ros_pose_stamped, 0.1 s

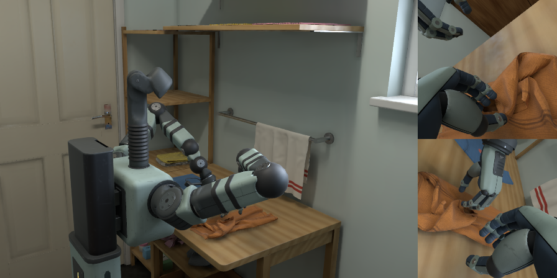R 378 -123 127, 0 -1 -100, 52 86 -1, 30, tips 12 18 105, 18 61 105, 3 61 105, -11 61 102. L 380 2 60, -1 1 -100, -46 89 1, 22, tips 12 -22 105, 18 -57 106, 3 -57 105, -11 -57 102. Base. Camera -488 -1143 726, 56 79 -25, 82 -58 1
right_pose: {position: {x: 0.3777, y: -0.1226, z: 0.1269}, orientation: {x: 0.267, y: 0.964, z: -0.006, w: 0.001}}
right_gripper: {position: 0.0297}
right_thumb: {thumb_x: 0.0122, thumb_y: 0.0183, thumb_z: 0.1046}
right_index: {index_x: 0.0176, index_y: 0.0605, index_z: 0.1052}
right_middle: {middle_x: 0.0034, middle_y: 0.0606, middle_z: 0.1053}
right_ring: {ring_x: -0.0106, ring_y: 0.0611, ring_z: 0.1021}
left_pose: {position: {x: 0.3797, y: 0.0017, z: 0.0599}, orientation: {x: 0.238, y: -0.971, z: -0.005, w: 0.002}}
left_gripper: {position: 0.0223}
left_thumb: {thumb_x: 0.0125, thumb_y: -0.0222, thumb_z: 0.1047}
left_index: {index_x: 0.0181, index_y: -0.0569, index_z: 0.1055}
left_middle: {middle_x: 0.0032, middle_y: -0.0573, middle_z: 0.1054}
left_ring: {ring_x: -0.0106, ring_y: -0.0571, ring_z: 0.1023}
base: {forward: 0.0000, left: 0.0000, turn_left: 0.000}

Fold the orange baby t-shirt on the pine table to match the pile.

right_pose: {position: {x: 0.3778, y: -0.1223, z: 0.1269}, orientation: {x: 0.267, y: 0.964, z: -0.006, w: 0.001}}
right_thumb: {thumb_x: 0.0124, thumb_y: 0.0188, thumb_z: 0.1046}
right_index: {index_x: 0.0176, index_y: 0.0599, index_z: 0.1052}
right_middle: {middle_x: 0.0034, middle_y: 0.0601, middle_z: 0.1053}
right_ring: {ring_x: -0.0106, ring_y: 0.0605, ring_z: 0.1020}
left_pose: {position: {x: 0.3793, y: 0.0005, z: 0.0546}, orientation: {x: 0.238, y: -0.971, z: -0.004, w: 0.002}}
left_gripper: {position: 0.0320}
left_thumb: {thumb_x: 0.0125, thumb_y: -0.0170, thumb_z: 0.1046}
left_index: {index_x: 0.0181, index_y: -0.0621, index_z: 0.1055}
left_middle: {middle_x: 0.0032, middle_y: -0.0611, middle_z: 0.1054}
left_ring: {ring_x: -0.0106, ring_y: -0.0625, ring_z: 0.1023}
base: {forward: -0.0002, left: 0.0002, turn_left: 0.000}
